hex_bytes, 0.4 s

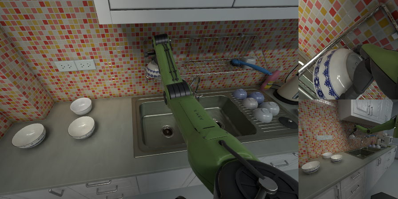R 54 391 714, 21 98 6, -25 -1 97, 96, tips 16 -19 118, 21 123 113, 4 122 114, -12 116 116. Base. Head -29 43. Camera 702, 0 68 73, 100 0 0

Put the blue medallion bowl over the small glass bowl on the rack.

80E7F686880B7F78250007F080D8018008008007FF80C7F88037EC809800800800800800
